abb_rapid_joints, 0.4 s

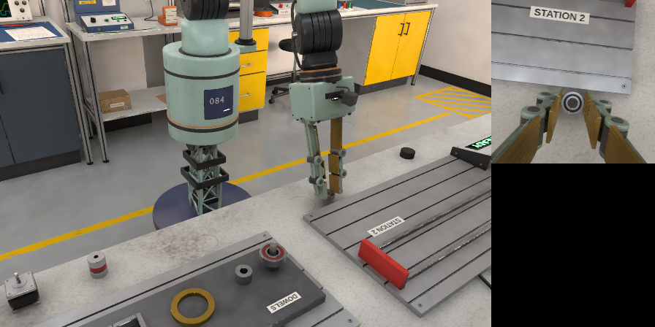R joints 8 42 115 22 5 152, 814 -97 895, 30 -1 -96, -2 -100 0, 33. Torso joints 160. Camera 1328 -677 1389, -71 48 -51, 54 84 3
MoveAbsJ [7.9,42.5,115.4,21.5,5.4,152.1], vmax, fine, tool0;
g_MoveTo 33.3;
Set_torso [160.5];

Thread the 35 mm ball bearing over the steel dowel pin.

MoveAbsJ [9.8,37.6,112.2,10.8,13.6,161.3], vmax, fine, tool0;
g_MoveTo 0.0;
